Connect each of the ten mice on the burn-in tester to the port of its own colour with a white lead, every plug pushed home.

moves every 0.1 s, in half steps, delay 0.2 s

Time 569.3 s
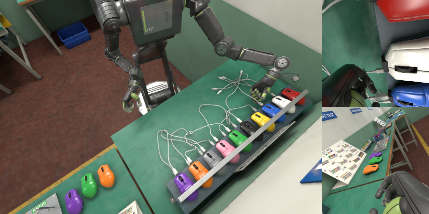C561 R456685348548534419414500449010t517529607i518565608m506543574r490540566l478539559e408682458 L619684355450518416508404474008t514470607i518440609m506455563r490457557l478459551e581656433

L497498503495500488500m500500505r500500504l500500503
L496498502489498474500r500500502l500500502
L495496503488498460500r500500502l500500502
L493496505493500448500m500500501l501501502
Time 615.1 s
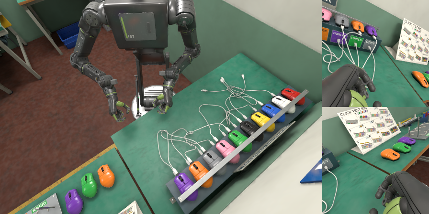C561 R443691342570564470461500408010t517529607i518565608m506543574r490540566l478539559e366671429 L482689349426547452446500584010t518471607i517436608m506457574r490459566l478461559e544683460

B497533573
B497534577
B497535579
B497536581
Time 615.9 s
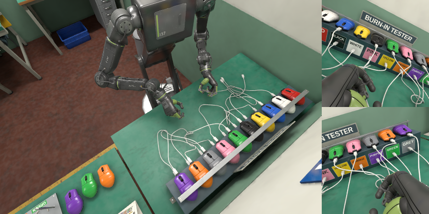C561 R526691350576564506507500400010t517529607i518565608m506543574r490540566l478539559e414670392 L558689374457547423413500549010t518471607i517436608m506457574r490459566l478461559e561683499

B498531569
B498528563
B499525557
B499522550
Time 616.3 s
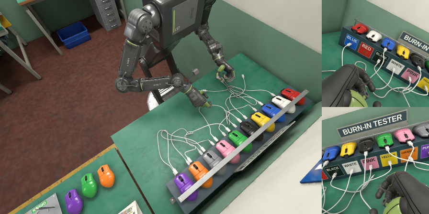C561 R558691365574565521527500404010t517529607i518565608m506543574r490540566l478539559e443670383 L584689395473547416405500531010t518471607i517436608m506457574r490459566l478461559e562683520

B499519542
B499515534
B500511525
B500507515
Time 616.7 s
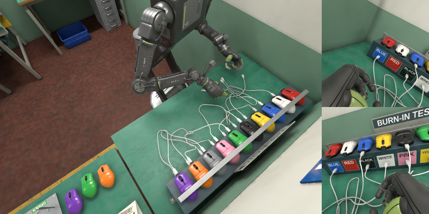C561 R582691382569565533543500410010t517529607i518565608m506543574r490540566l478539559e464670381 L603689416487547413401500515010t518471606i517436608m506457574r490459566l478461559e561683534

B500503506
hold
hold
R515500511497486503500
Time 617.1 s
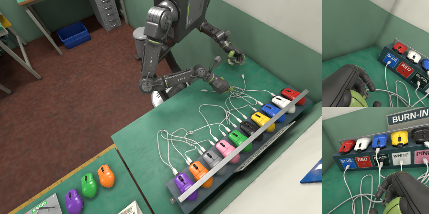C561 R591691390567565537549500413010t517529607i518565608m506543574r490540566l478539559e472671381 L609689425493547412400500508010t518471607i517436608m506457574r490459566l478461559e560683539

R534500525493472507500
R550500537491458510500
R561502546488448511500
R565502550486444512500
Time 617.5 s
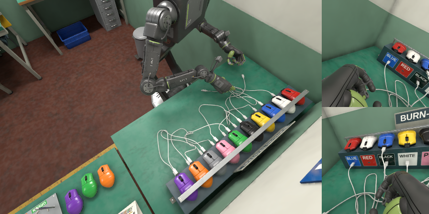C561 R594691392561567542557499418010t517529607i518565608m506543574r490540566l478539559e476669377 L609689425493547412400500508010t518471607i517436608m506457574r490459566l478461559e559683539

R567502552484444512500
R567502552484444509500
R567502552483442507500
R564506552482442505500
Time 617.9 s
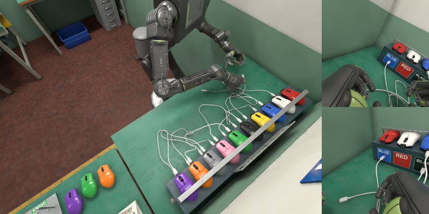C561 R607693403535577554585499447010t517529607i518565608m506543574r490540566l478539559e496661367 L609689425493547412400500508010t518471607i517436608m506457574r490459566l478461559e559683539

R561514549482448505500
R543530536489462503500
R522544523493478502500
R506544511e518508516
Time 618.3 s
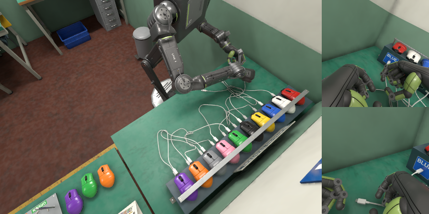C561 R620696413508585552599499487010t517529607i518565608m506543574r490540566l478539559e520652366 L609689425493547412400500508010t518471607i517436608m506457574r490459566l478461559e559683539

R499534504499498499500
R499516499
hold
hold
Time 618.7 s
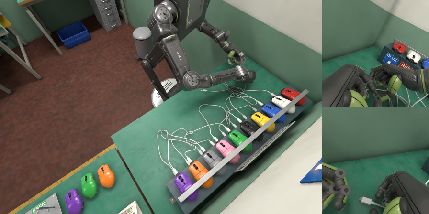C561 R623705416502587550600500497010t517529607i518565608m506543574r490540566l478539559e526653370 L609689425493547412400500508010t518471607i517436608m506457574r490459566l478461559e559683539

hold
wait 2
R496496502
hold
hold
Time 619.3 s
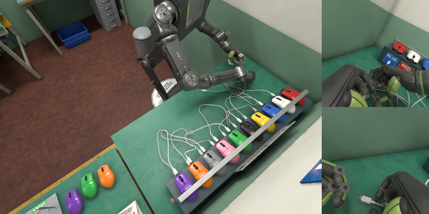C561 R623705416502587550600500497010t517529607i518565608m506543574r490540566l478539559e526654370 L609689425493547412400500508010t518471606i517436608m506457574r490459566l478461559e559683539

hold
Re498512509
R499498501e491532522
Re488546535
Re488548540
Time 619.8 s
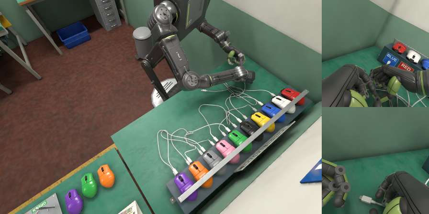C561 R623705416502587550600500497010t517529607i518565608m506543574r490540566l478539559e526655371 L609689425493547412400500508010t518471607i517436608m506457574r490459566l478461559e559683539

Re493546544
Re494544548
Re497542551
Re500538554
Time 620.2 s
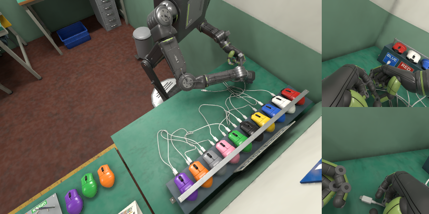C561 R623705416502587550600500497010t517529607i518565608m506543574r490540566l478539559e523665379 L609689425493547412400500508010t518471607i517436608m506457574r490459566l478461559e559683539

Re502534558
Re506530559
R499498501e509526562
R499498501500500500500e512522564
